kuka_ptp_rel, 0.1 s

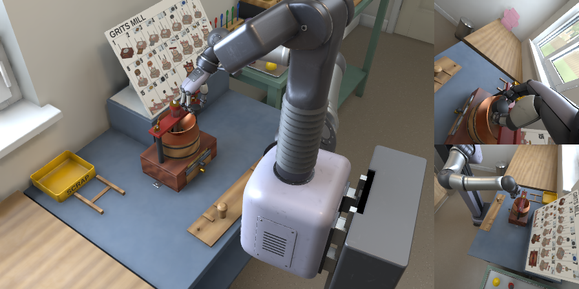R joints 132 89 49 96 -58 -70 -59, 430 -346 1017, -2 1 -100, 50 86 0, 22, tips 13 20 104, 20 55 106, 5 55 105, -8 36 47. Torso joints 815. Base. Camera -55 506 1795, 32 -65 -69, -90 -44 -1

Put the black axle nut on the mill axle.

PTP_REL {A1 0.12, A2 -1.90, A3 -0.06, A4 -0.80, A5 -1.01, A6 2.10, A7 5.05}
GRIP(7.1)
